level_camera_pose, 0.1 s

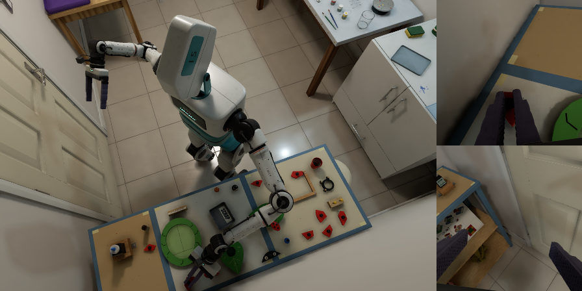R -623 1105 688, -20 65 -73, -76 36 54, 128. L -166 1304 -103, -52 62 -59, -75 0 66, 13. Base. Camera 1339, -3 92 38, 100 3 0
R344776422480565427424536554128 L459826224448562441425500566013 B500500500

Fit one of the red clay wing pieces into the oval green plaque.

L459822225453562438420500560000
